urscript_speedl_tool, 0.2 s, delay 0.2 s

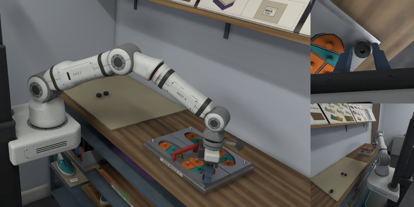R 243 709 1004, 0 100 0, -14 0 -99, 37. Base. Camera 763, 4 41 91, 100 -9 0

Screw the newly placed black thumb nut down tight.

speedl(in_tool([0.000, -0.002, 0.001, 0.00, 0.00, -2.04]), a=5)
rq_move(170)
set_base([0.000, 0.000, 0.00])
